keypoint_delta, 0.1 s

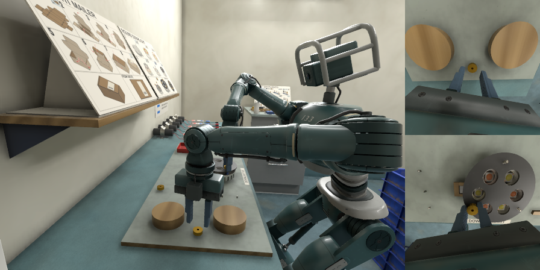R 107 320 767, 0 100 0, -20 0 98, 24. L 1 335 460, 0 100 -1, 95 0 -31, 35. Base. Camera 392, 1 25 97, 100 -3 0

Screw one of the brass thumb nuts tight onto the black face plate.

R500498500483500510519500491 L500500500 B500500500
